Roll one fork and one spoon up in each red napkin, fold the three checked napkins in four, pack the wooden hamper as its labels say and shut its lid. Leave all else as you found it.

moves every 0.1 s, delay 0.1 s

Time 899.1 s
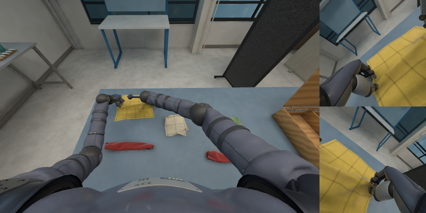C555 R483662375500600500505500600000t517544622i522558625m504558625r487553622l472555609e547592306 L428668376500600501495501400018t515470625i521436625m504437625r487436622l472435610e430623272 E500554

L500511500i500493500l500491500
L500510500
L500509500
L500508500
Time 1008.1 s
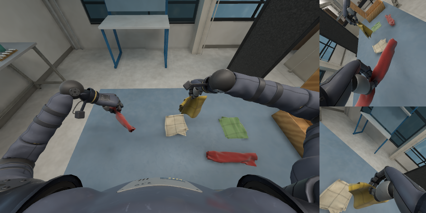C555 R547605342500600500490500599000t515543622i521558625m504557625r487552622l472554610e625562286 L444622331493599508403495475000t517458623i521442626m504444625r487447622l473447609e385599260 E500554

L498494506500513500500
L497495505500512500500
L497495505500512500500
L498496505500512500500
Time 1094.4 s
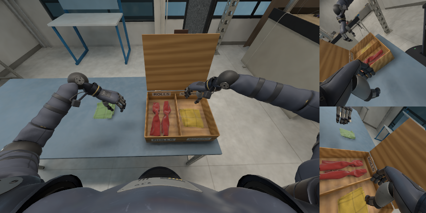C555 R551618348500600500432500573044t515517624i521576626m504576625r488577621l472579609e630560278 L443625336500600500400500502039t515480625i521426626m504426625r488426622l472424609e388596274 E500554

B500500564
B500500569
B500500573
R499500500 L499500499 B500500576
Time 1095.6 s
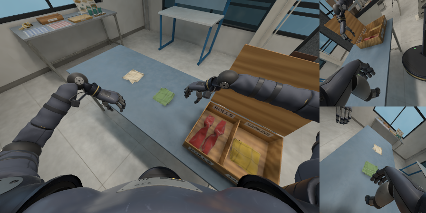C555 R550618348500600500432500573044t515517624i521576626m504576625r488577621l472579609e631560277 L443625336500600500400500502039t515480625i521426626m504426625r488426622l472424609e389596275 E500554

B500500586
B500500585
B500500583
B500500581
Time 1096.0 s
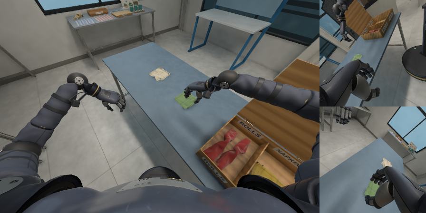C555 R550618348500600500432500573044t515517624i521576626m504576625r488577621l472579609e631560277 L443625336500600500400500502039t515480625i521426626m504426625r488426622l472424609e389596275 E500554

B500500578
B500500575
B500500572
B500500569
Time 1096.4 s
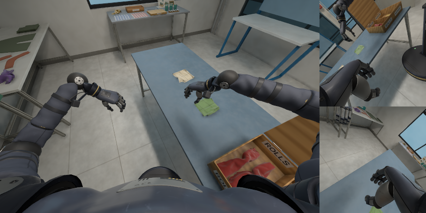C555 R550618348500600500432500573044t515517624i521576626m504576625r488577621l472579609e630560277 L443625336500600500400500502039t515480625i521426626m504426625r488426622l472424609e389596274 E500554

B500500565
B500500560
R501500499 L501499500 B500500555
B500500550
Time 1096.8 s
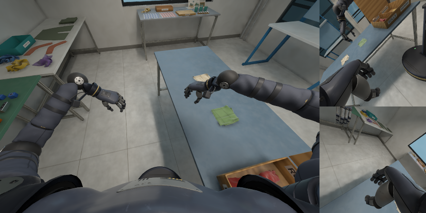C555 R550618348500600500432500573044t515517624i521576626m504576625r488577621l472579609e630560278 L443625336500600500400500502039t515480625i521426626m504426625r488426622l472424609e388596273 E500554

B500500545
B500500539
R501500500 B500500534
L501500500 B500500528
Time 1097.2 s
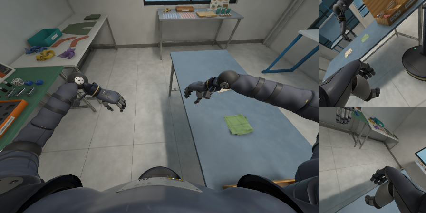C555 R551618348500600500432500573044t515517624i521576626m504576625r488577621l472579609e629560281 L443625336500600500400500502039t515480625i521426626m504426625r488426622l472424609e387596271 E500554

B500500522
B500500516
R502500499 L501500500 B500500510
hold
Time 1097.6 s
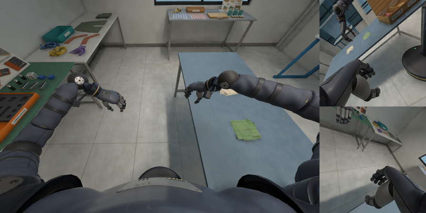C555 R551618348500600500432500573044t515517624i521576626m504576625r488577621l472579609e629560281 L443625336500600500400500502039t515480625i521426626m504426625r488426622l472424609e387596271 E500554

B505500500
B513500499
B521500499
B529500499
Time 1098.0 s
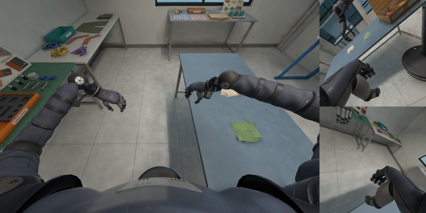C554 R551617349500600501432500573044t515517624i521576626m504576625r488577621l472579609e629560281 L443625337500600500400500502039t515480625i521426626m504426625r488426622l472424609e387596272 E500554

B537500499
B544500500
R500500502 B551500500
B557500500
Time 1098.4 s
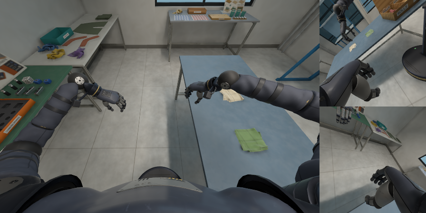C555 R551618348500600500432500573044t515517624i521576626m504576625r488577621l472579609e629560278 L443625336500600500400500502039t515480625i521426626m504426625r488426622l472424609e387596269 E500554

B561500500
B565500500
B569500499
B571500499
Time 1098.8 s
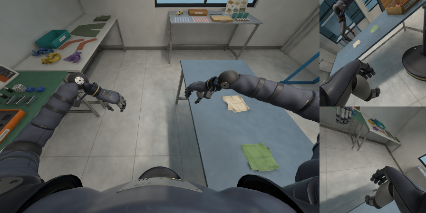C555 R551617348500600500432500573044t515517624i521576626m504576625r488577621l472579609e629560277 L443625336500600500400500502039t515480625i521426626m504426625r488426622l472424609e387596268 E500554

B571500500
B571500500
B571500500
B569500500
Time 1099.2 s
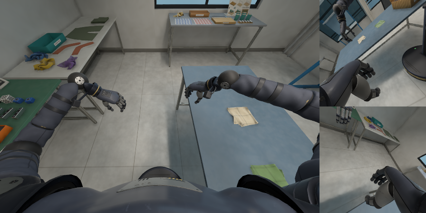C555 R551618348500600500432500573044t515517624i521576626m504576625r488577621l472579609e629560280 L443625336500600500400500502039t515480625i521426626m504426625r488426622l472424609e387596271 E500554

B565500500
B561500499
B556500499
B550500500
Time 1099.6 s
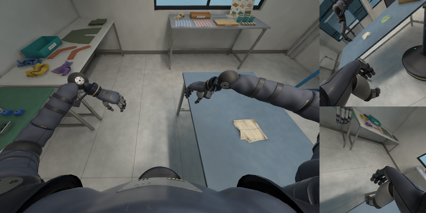C555 R551618348500600500432500573044t515517624i521576626m504576625r488577621l472579609e629560277 L443626336500600500400500502039t515480625i521426626m504426625r488426622l472424609e387596268 E500554

B544500500
B537500500
B529500500
B520500500
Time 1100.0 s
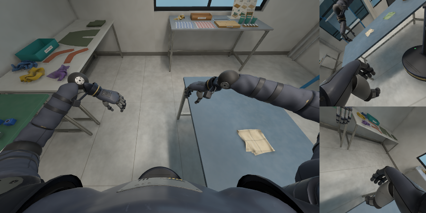C555 R551618348500600500432500573044t515517624i521576626m504576625r488577621l472579609e629560278 L443626336500600500400500502039t515480625i521426626m504426625r488426622l472424609e387596269 E500554

B512500500
hold
hold
hold
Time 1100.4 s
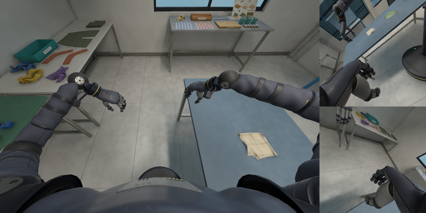C555 R551618348500600500432500573044t515517624i521576626m504576625r488577621l472579609e629560280 L443626336500600500400500502039t515480625i521426626m504426625r488426622l472424609e387596271 E500554

hold
hold
hold
B501500498
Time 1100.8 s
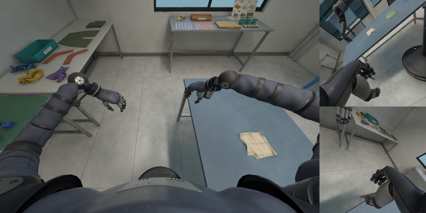C555 R551618348500600500432500573044t515517624i521576626m504576625r488577621l472579609e629560280 L443625336500600500400500502039t515480625i521426626m504426625r488426622l472424609e387596271 E500554

B502500492
B503500484
B505500476
L502500501 B507500468
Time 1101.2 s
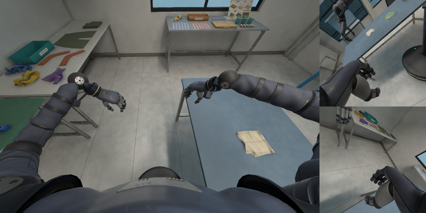C555 R551617348500600500432500573044t515517624i521576626m504576625r488577621l472579609e629560281 L443625336500600500400500502039t515480625i521426626m504426625r488426622l472424609e388596272 E500554

B508500461
R502500500 B509500455
B511499449
B513499443
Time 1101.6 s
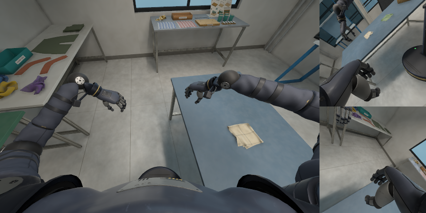C555 R551618348500600500432500573044t515517624i521576626m504576625r488577621l472579609e628560282 L444625336500600500400500502039t515480625i521426626m504426625r488426622l472424609e387596269 E500554

B514499438
L501500501 B515499433
B515499428
R501500499 B516499425
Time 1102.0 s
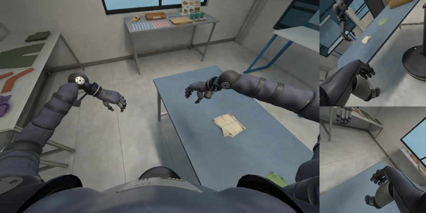C555 R551617348500600500432500573044t515517624i521576626m504576625r488577621l472579609e628560283 L444625336500600500400500502039t515480625i521426626m504426625r488426622l472424609e386596267 E500554

B517499422
B518499418
L501500501 B518498416
B518498415
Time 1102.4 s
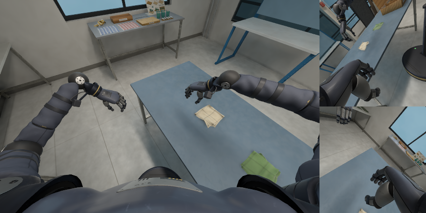C555 R552617348500600500432500573044t515517624i521576626m504576625r488577621l472579609e628560283 L444625336500600500400500502039t515480625i521426626m504426625r488426622l472424609e386596267 E500554

B519498416
B519498417
B518498417
B517498418
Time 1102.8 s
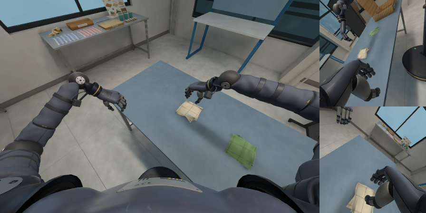C555 R551618348500600500432500573044t515517624i521576626m504576625r488577621l472579609e627560283 L444625336500600500400500502039t515480625i521426626m504426625r488426622l472424609e386596267 E500554

B517498421
B517498424
L500500499 B516499428
B515499432
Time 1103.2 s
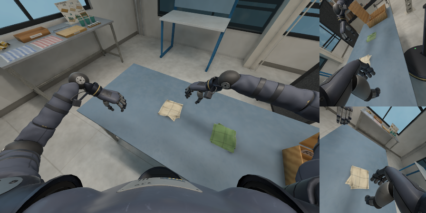C555 R551618348500600500432500573044t515517624i521576626m504576625r488577621l472579609e628560283 L444625337500600500400500502039t515480625i521426626m504426625r488426622l472424609e386596268 E500554

B514499436
B513499440
B511499446
B510499452
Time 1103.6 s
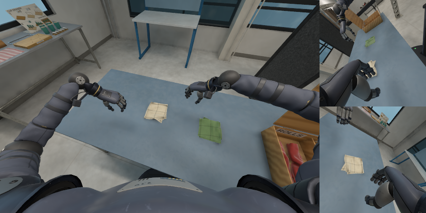C555 R551618348500600500432500573044t515517624i521576626m504576625r488577621l472579609e629560280 L444625336500600500400500502039t515480625i521426626m504426625r488426622l472424609e388596272 E500554

L499499499 B509499459
R499500500 B507499467
B505499474
L499500499 B504499480
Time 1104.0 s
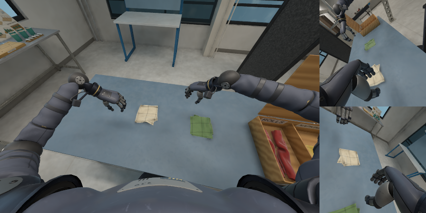C555 R551618348500600500432500573044t515517624i521576626m504576625r488577621l472579609e629560281 L444625336500600500400500502039t515480625i521426626m504426625r488426622l472424609e387596270 E500554

R499499499 B503499487
R498499500 L499500499
hold
hold
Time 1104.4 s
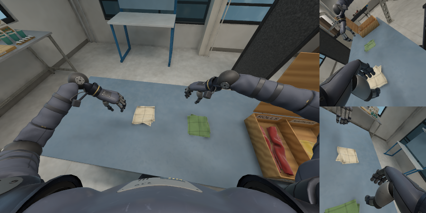C555 R551618348500600500432500573044t515517624i521576626m504576625r488577621l472579609e629560280 L443625336500600500400500502039t515480625i521426626m504426625r488426622l472424609e387596271 E500554

hold
hold
hold
R508503496500498500500t500501500i500499500r500499500l500499500 L503503504i500501500m500501500r500501500 B500500500
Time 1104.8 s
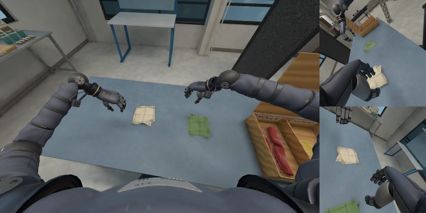C555 R551617348500600500432500573044t515517624i521576626m504576625r488577621l472579609e629560281 L443625336500600500400500502039t515480625i521426626m504426625r488426622l472424609e387596271 E500554

R516505491500496500500t500506499i500496499m500498499r500497500l500497500 L506506508500501500500t500499500l500501500
R521507488500495500500t500502500i500498500m500498500l500498500 L508508510t500494499i500504499m500502499r500501500
R524509488500494500500t500503500i500498500l500498500 L509509511500501500500t500499500i500501500m500501500r500502500l500502500
R526511488500494500500t500500501m500498500 L510511511500502500500t500495499i500503500m500502500
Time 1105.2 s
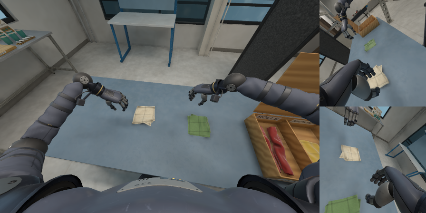C555 R556619345500600500428500570038t515521624i521573625m504575625r488575621l472577609e632560275 L446628339500600500400500502036t515478624i521428625m504427625r488427622l472425609e390597274 E500554

R526512487500493500500t500503500i500498500m500499500r500498500l500498500 L510513512t500500501i500501500r500502500l500502500
R526513487500493500500t500501500m500498500 L509514513501502500500t500497500i500502500m500501500
R526515487499492500500t500504499i500497500r500498500l500498500 L509514513t500501500m500502500r500501500l500502500
R526516487499492500500t500501500i500499500m500497500 L510515513500502500500r500501500
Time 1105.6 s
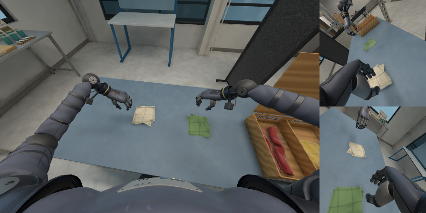C555 R569625339500600501421500561035t515522624i521572625m504573625r488572621l472575609e636559266 L450634345500600500400500505031t515475624i521430625m504429625r488429622l472427609e395599279 E500554

R526518488500491500500t500503500i500498500m500499500r500498500l500498500 L510517513t499500500m500499500r500501500
R525520489500491500500t500500501i500499500m500498500 L509518512500502500500m500501500r500501500
R524521490500491500500t500503500i500497500r500498500l500498500 L508518511501502500500t500501500m500500501r500501500l500501500
R522521490500491500500t499500500i500499500m500498500 L507519510501502500500t501496500i500503500m500502500
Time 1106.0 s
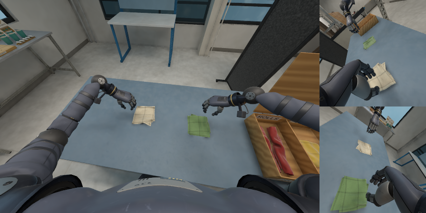C555 R578632334500600500414500552031t515525625i521570625m504571625r488571621l472573609e638560259 L454640350500600499400500508030t515475624i521431625m504430625r488430622l472428609e401601283 E500554

R519522491500490500500t500501500m499500500 L506520509500502500500t501500500i500501500m500501500r500501500
R517524493500490500500m500499500 L505520508500502500500t500495499i500502499m500502499
R514525494500491500500t500501500r500499500l500499500 L504520508t500501500i500499500m500501500
R511525495500491500500t500500499i500499500m500498500 L503521506501502500500i500499500
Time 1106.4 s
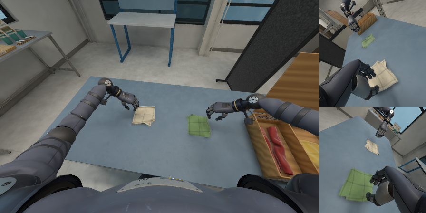C555 R588643330500600500407500538028t515526625i521569625m504569625r488569621l472572609e639562258 L457650354500600499401500511025t515473624i521433625m504432625r488431622l472429609e407603287 E500554

R509524496500490500500m500499500 L502520505
R506524497500491500500t500499500e495508511 L501520503500501498500
R503524499500492500500 L500521503500501497500
R502524501500492501500 L499521503500500496500
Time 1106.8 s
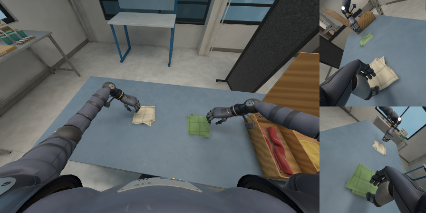C555 R591654329499600500403499525028t515525624i521568625m504568625r488569621l472571609e637566261 L458659356502600500401502513028t515474624i521432625m504432625r488431621l472429609e411604288 E500554

R501526501500492503500 L499520502500500496500
R501526502501493505500 L500519501499500497500
R501525502501494505500 L500519501499500497500
R501523502501495503500 L500517501
